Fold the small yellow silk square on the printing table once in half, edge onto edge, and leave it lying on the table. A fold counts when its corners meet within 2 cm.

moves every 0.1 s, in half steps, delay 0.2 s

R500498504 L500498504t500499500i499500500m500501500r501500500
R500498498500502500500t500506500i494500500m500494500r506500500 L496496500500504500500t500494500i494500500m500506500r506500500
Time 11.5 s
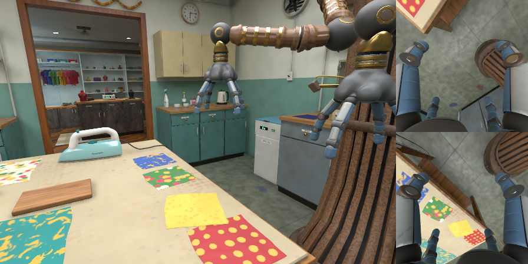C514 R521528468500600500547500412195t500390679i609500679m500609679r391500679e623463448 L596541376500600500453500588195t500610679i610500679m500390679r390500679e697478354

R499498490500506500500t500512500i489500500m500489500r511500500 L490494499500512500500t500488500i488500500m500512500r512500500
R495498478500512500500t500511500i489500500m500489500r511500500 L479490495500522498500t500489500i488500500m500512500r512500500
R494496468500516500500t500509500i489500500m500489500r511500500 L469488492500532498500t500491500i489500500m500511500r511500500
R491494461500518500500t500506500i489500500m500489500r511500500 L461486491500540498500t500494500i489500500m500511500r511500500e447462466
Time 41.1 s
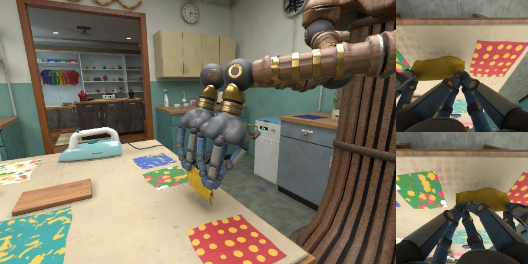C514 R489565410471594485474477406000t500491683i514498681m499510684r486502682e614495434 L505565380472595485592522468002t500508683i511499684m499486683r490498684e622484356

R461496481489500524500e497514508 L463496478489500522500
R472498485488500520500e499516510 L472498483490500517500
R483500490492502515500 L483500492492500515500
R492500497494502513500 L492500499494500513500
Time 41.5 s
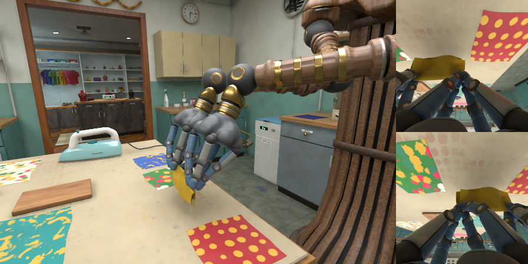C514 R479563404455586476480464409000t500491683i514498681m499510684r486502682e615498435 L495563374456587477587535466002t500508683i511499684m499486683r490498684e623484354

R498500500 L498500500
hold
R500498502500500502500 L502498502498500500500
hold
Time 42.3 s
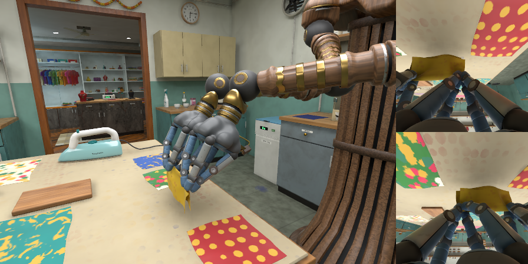C514 R477563403448581473482459410000t500491683i514498681m499510684r486502682e618502436 L493563373450582473584540464002t500508683i511499684m499486683r490498684e624486354

R507508505 L507506505
R513518508 L511516509
R522526513 L520526514498500502500
R530532518 L529530519e510518499
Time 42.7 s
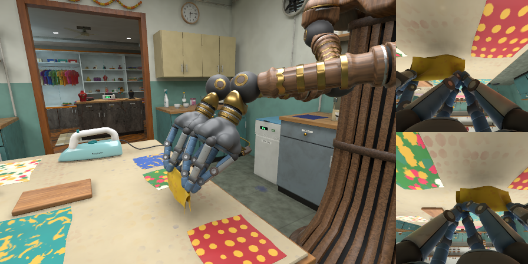C514 R478564403448581473482459410000t500491683i514498681m499510684r486502682e618502436 L494564373450582473584540464002t500508683i511499684m499486683r490498684e625487354

R539530521e527522507 L539530521
R543528523e533522506 L543528523
R545528525e533526510 L545528525
R546528527e534528512 L545528525
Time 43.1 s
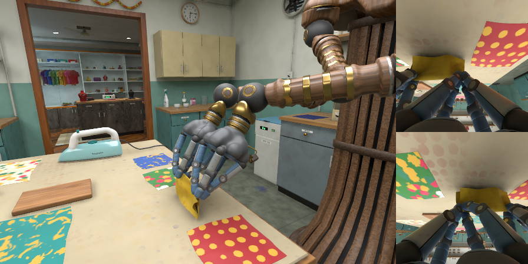C514 R485571407448581473483459410000t500491683i514498681m499510684r486502682e625508438 L500571377449581473584541464002t500508683i511499684m499486683r490498684e628491352

R544528527500500498500e530522510 L544528527500500498500
R541530525501500496500 L541530525501500494500
R537526522503502494500 L535526522503498492500
R532524518505502491500 L533522520503498492500
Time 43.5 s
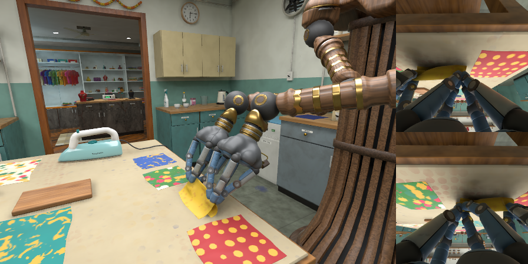C514 R495578412449582473482459410000t500491683i514498681m499510684r486502682e634514440 L510578382449582473584540464002t500508683i511499684m499486683r490498684e634496350

R526518517505500491500 L528516515503500492500
R522510513505500493500 L522512513503500492500
R517506510503500496500 L515506510
R511502507 L511502509
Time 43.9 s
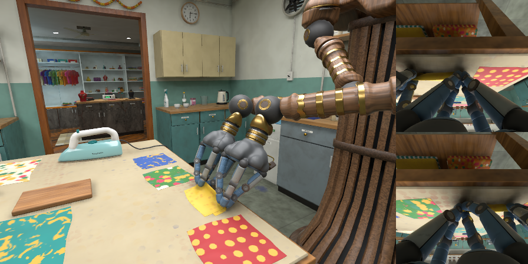C514 R502583416453585476480463409000t500491683i514498681m499510684r486502682e639517441 L517583386454586476586536465002t500508683i511499684m499486683r490498684e636499350

hold
hold
hold
hold
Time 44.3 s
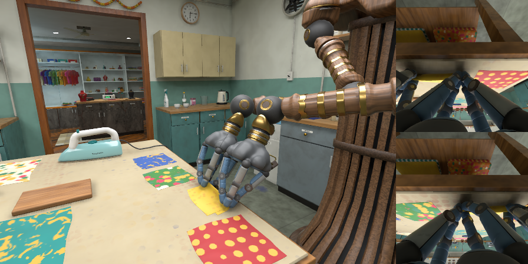C514 R504583416455586476479464409000t500491683i514498681m499510684r486502682e640517442 L519583387455586476587535465002t500508683i511499684m499486683r490498684e637500350

Ri488502493r514498493 L502500502502500498500t500488494i484501492m501516491
R500496504500500498500t500501498i499502496m501497497r503498496 L502498502t500499499i496501497m501504495r504502498
R502494504t500479500i522502500m501520499r482498498e493490493 L502496504t500520501i520501498m501482497r480502500
R505492505t500465498i536501501m501536496r468498497 L505492505t500536497i534501496m501470498r465502497
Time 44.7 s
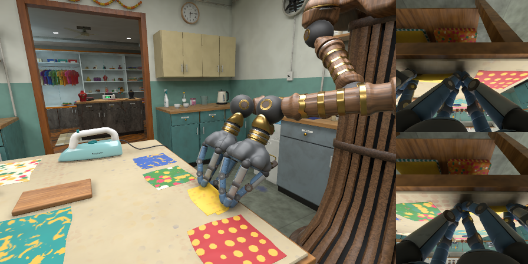C514 R504583416455586476479464409000t500491683i514498681m499510684r486502682e640517442 L519583387456587477587535466003t500508683i511499684m499486683r490498684e637500350

R509488507t500463496i532501499m501532496r467499499 L509488505t500536496i535501497m500466498e498490496
R512482513t500473496i520500498m501527497 L515484504t500530495i526500497m500476499r473500496
R512474519t500483496i510500498r490500500 L519474504t500520496m500489499
R513462523t500495499i503500500 L522458501t500507499i505500499
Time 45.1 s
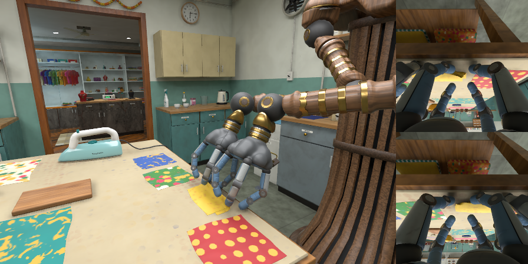C514 R505581417456586476479464409061t500458680i544500680m500538679r458500679e640516441 L521582387456587477587535465063t500541680i540500680m500459679r461500681e637499349

R511444525t500501500m500503500e504484487 L526440497t500499501
R507428527t500504501e498476480 L526428495t500495502
R503416528e491472479 L521418489e508462471
R499414526e485468480 L517414488t500498500e505456473
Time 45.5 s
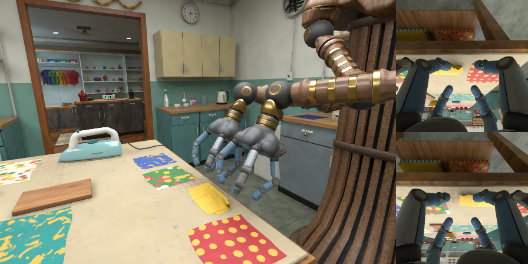C514 R507571422455586476479464409079t500450678i549500679m500548679r452500679e643515439 L526571387456587477587535466080t500551678i548500679m500452679r452500679e640496344

R495424521e480468482 L513424488e503462479
R492440517e480474484 L507438491e500470486
R494458513 L503456494
R497472510 L503472496
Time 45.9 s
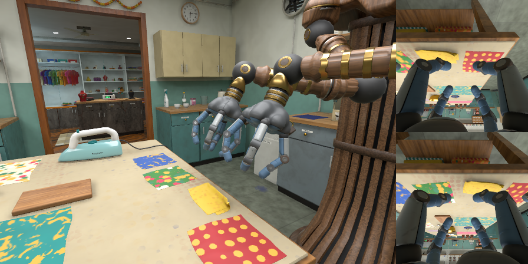C514 R507554427455586476479464409077t500452678i549500679m500548679r452500679e642508435 L529554384456587477587535465077t500548679i548500679m500452679r452500679e643487338

R499486506 L504486500
L502494502
hold
hold
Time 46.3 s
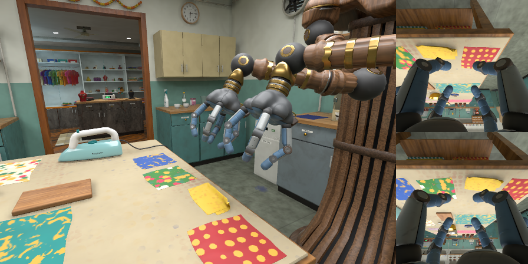C514 R506549428456586476479464409077t500452678i549500679m500548679r452500679e640506434 L530549382456587477587535466077t500548679i548500679m500452679r452500679e643484336

hold
hold
L499498504
R500500504
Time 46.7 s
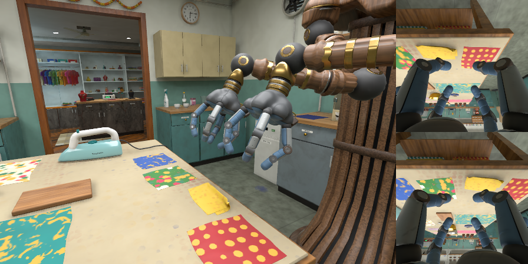C514 R506549428456586476479464409077t500452678i549500679m500548679r452500679e640506434 L530549382456587477587535466077t500548679i548500679m500452679r452500679e643484336

hold
hold
hold
L498504502502496498500t500495500i494500500m500506500r506500500
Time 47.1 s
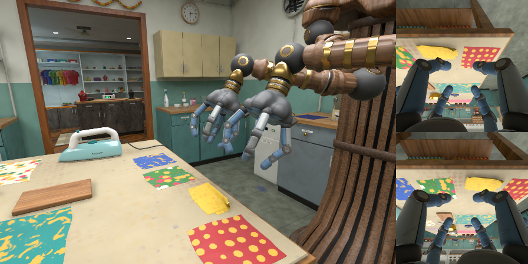C514 R506549428456586476479464409077t500452679i549500679m500548679r452500679e640506434 L529549383456587477587535466077t500548679i548500679m500452679r452500679e643484336

L492512501503492494500t500489500i488500500m500511500r512500500
L486522500504488487500t500488500i487500500m500512500r512500500
L482530498508486483500t500488500i487500500m500512500r513500500
L480534498510482483500t500488500i487500500m500513500r513500500
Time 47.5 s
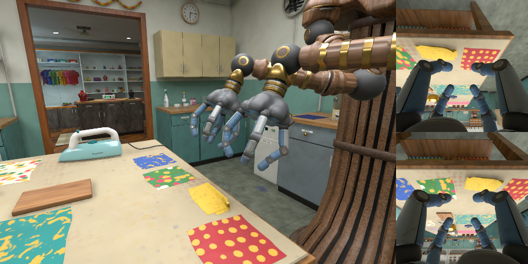C514 R506549428456586476479464409077t500452678i549500679m500548679r452500679e640506434 L528551382460589477590532470063t500541679i541500679m500459679r459500679e641485337

L480536498510480483500t500494500i495500500m500506500r505500500
L480538498510480481500t500496498i493500497m500507497r507500497e453502544
L479536497508480481500t500498500i497500500m500503500r503500500
L477534497508482481500t500499500i498500500m500502500r502500500
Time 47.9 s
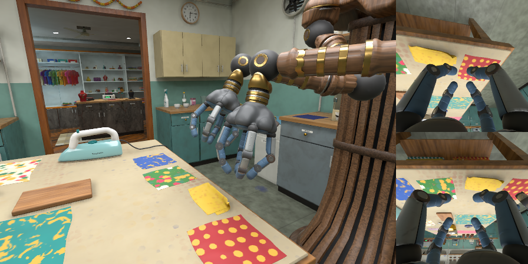C514 R506549428456586476479464409077t500452678i549500679m500548679r452500679e640506434 L524560381477595480597520485039t500529679i529500679m500470679r471500679e633487345

L477536497510482481500t500497499i495500498m500505498r505500498
L479538497510480483500t500499500i498500500m500501500r502500500
L479538497508480483500i498500500m500501500r502500500
L482534498508482485500t500498500i496500499m500504499r504500499
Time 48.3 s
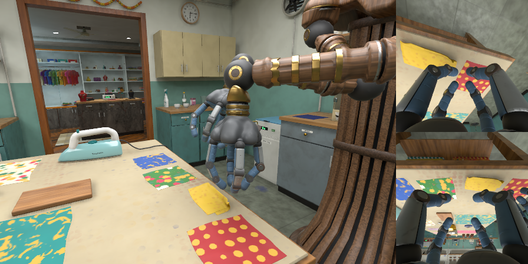C514 R506549428456586476479464409077t500452678i549500679m500548679r452500679e640506434 L519569380495599485600505501032t500527678i525500678m500475678r475500678e623487356

L486528500506486487500t500499501i500500501m500500501r500500501
L490518499503490492500t500499500i499500500m500501500r501500500
L494510501501494496500t500497498i495500498m500504498r505500498
L500516502t500499500i501500500m500500501r499500500
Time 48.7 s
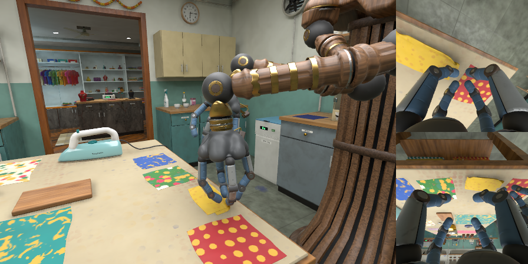C514 R506549428456586476479464409077t500452678i549500679m500548679r452500679e640506434 L516577379509599491599492514030t500526679i523500678m500476678r477500678e613487371

L504528501m500499501
L502526502
L502518502500500500500
L502510502
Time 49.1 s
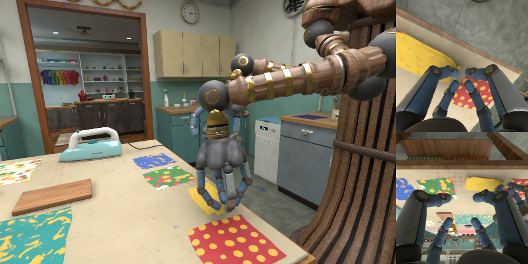C514 R506549428456586476479464409077t500452678i549500679m500548679r452500679e640506434 L515582379510599492598491515029t500525678i523500678m500476679r477500678e610488377

L502504504
R502498502 L502500502
hold
hold
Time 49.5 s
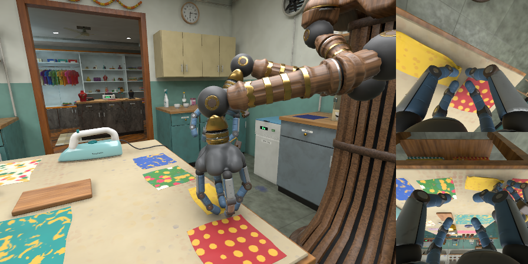C514 R506549428456586476479464409077t500452678i549500679m500548679r452500679e640506434 L515584379511599493598491516029t500525679i524500678m500476679r476500678e609489380

hold
hold
L504496503
L506496503
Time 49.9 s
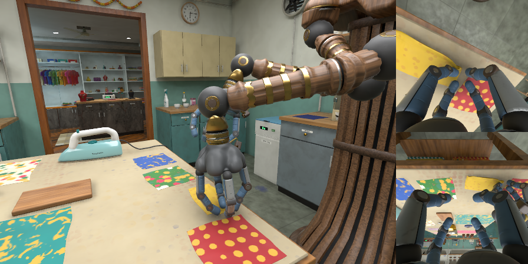C514 R506549428456586476479464409077t500452678i549500679m500548679r452500679e640506434 L515585379511599492598491516029t500525679i524500678m500476679r476500678e609489380

hold
hold
hold
L504500501
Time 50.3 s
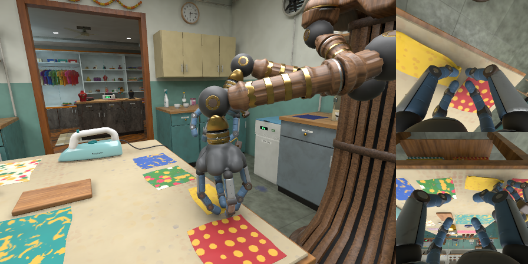C514 R506549428456586476479464409077t500452678i549500679m500548679r452500679e640506434 L515584379510599492598491516029t500525679i524500678m500476679r476500678e610489379

L504504501
L504506501
L504506501
Li501500501
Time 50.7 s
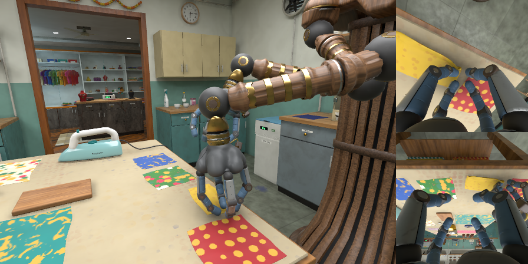C514 R506549428456586476479464409077t500452679i549500679m500548679r452500679e640506434 L515585379510599493598491516029t500525679i524500678m500476678r476500678e610489379

hold
Lm501498501
Li503499502
Lm501497502
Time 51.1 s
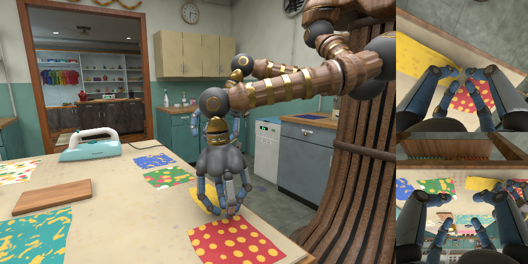C514 R506549428456586476479464409077t500452678i549500679m500548679r452500679e640506434 L515585379510599493598491515028t500525679i523501678m500477678r476500678e610489379

hold
Li504499502
L504504503m501496502
hold
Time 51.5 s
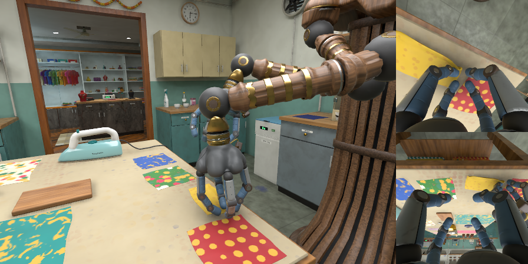C514 R506549428456586476479464409077t500452679i549500679m500548679r452500679e640506434 L515585379510599493598491515028t500525679i523500678m500477678r476500678e610489379

L506504501498506500500t500504500i508499503m501492502r496500501
L510502501498516500500i509499503m501491502
L514502498500522498500t500505501i512499503m501488502r494500501
L514504498500522498500t500504500i513500502m500488501r495500500
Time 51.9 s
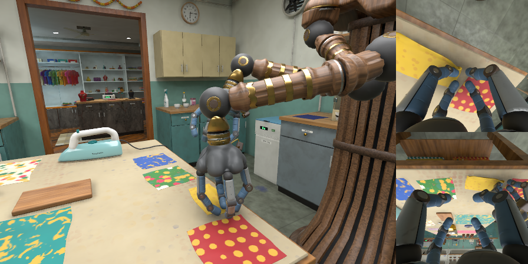C514 R506549428456586476479464409077t500452678i549500679m500548679r452500679e640506434 L515585379509599492599492512032t500526679i524499678m500475679r474500679e610489379

L514504498500518498500t500504500i514502502m500489501r495500500
L514504498500516500500t500506500i516502502m500488501r494500500
L512504499498516500500t500504500i513503502m499490501
L512504499498514498500t500507500i516503502m499488501r493500500
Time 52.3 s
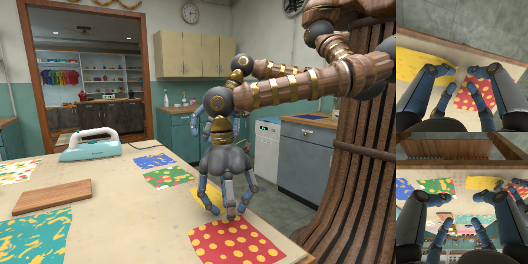C514 R506549428456586476479464409077t500452678i549500679m500548679r452500679e640506434 L517585378509599491600491497047t500532679i533498678m501465679r468500679e612490375

L512504499500510498500i514504502m499490501
hold
Lt500501500
Li507503502m499496501
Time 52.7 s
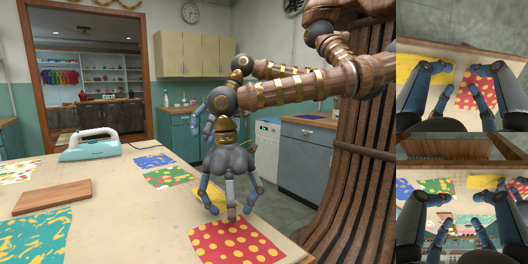C514 R506549428456586476479464409077t500452678i549500679m500548679r452500679e640506434 L519584377508599490599491488062t500539679i543499678m501457678r462500679e615491371

Li505503502m499497502
L504502503i504502502m498498502
L504496503i503502502m498499502
L504484503i501501502m499500501
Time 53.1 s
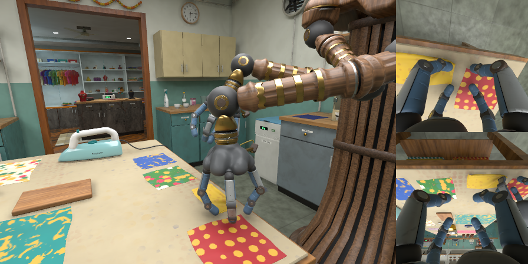C514 R506549428456586476479464409077t500452678i549500679m500548679r452500679e640506434 L519584377508599490599491488063t500539679i544501679m500457679r461500679e615491371

L502458502i499500501m499501500
L504436503498500502500i494499499m501504499e500472480
L513434508495500509500i494498499m501505499e519478457
L520438512490500517500i495498499e534490445
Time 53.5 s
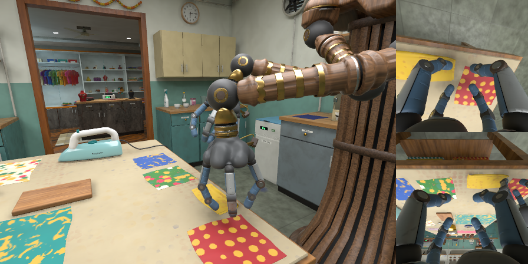C514 R506549428456586476479464409077t500452678i549500679m500548679r452500679e640506434 L519578377507599490599491488064t500539679i546502681m499456680r461500679e615490369

L524440513488500520500i497499499
L528434517489500522500
L532430518487500526500
L528442517485500526500
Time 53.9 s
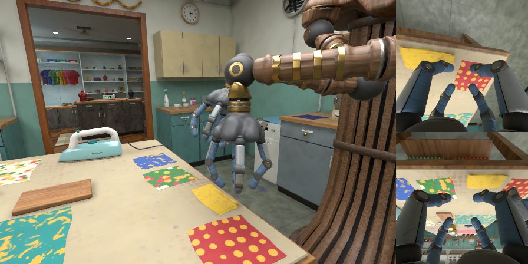C514 R506549428456586476479464409077t500452678i549500679m500548679r452500679e640506434 L523564379494598482599504488059t500539679i540500679m500461679r461500679e623487356

L524462515487500524500e527496471
L513480510492500515500
hold
hold
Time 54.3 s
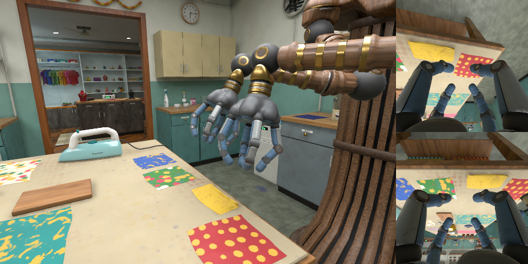C514 R506549428456586476479464409077t500452678i549500679m500548679r452500679e640506434 L528553382474593472596523487059t500539679i540500679m500461679r461500679e633486345

hold
hold
hold
hold
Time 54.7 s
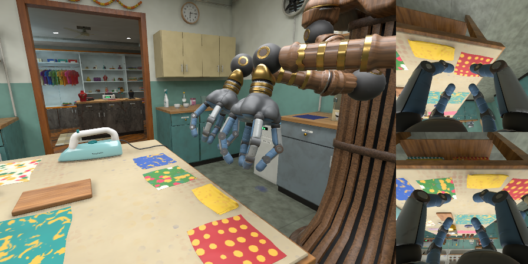C514 R506549428456586476479464409077t500452678i549500679m500548679r452500679e640506434 L528553382475593472597522487059t500539679i540500679m500461679r461500679e633486345

hold
hold
hold
hold
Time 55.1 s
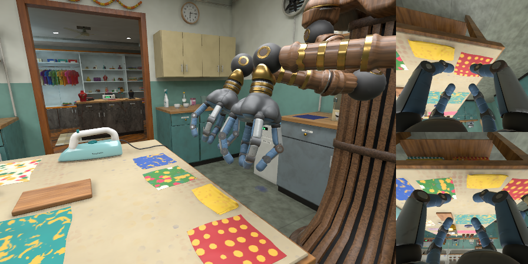C514 R506549428456586476479464409077t500452679i549500679m500548679r452500679e640506434 L528553382475593472597522487059t500539679i540500679m500461679r461500679e633486345

hold
hold
hold
hold
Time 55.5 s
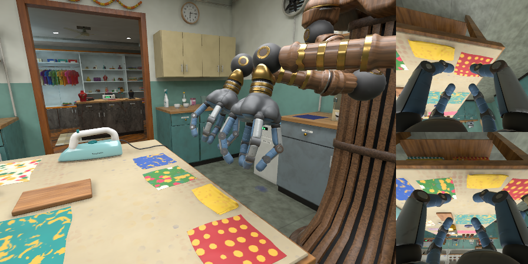C514 R506549428456586476479464409077t500452679i549500679m500548679r452500679e640506434 L528553382475593472597522487059t500539679i540500679m500461679r461500679e633486345

hold
hold
hold
hold
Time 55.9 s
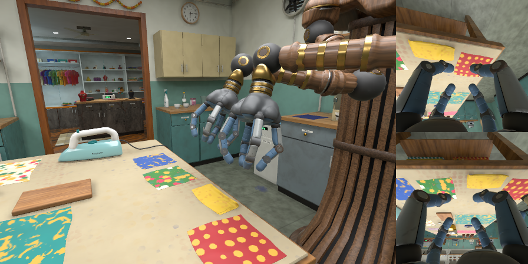C514 R506549428456586476479464409077t500452679i549500679m500548679r452500679e640506434 L528553382475593472597522487059t500539679i540500679m500461679r461500679e633486345

done
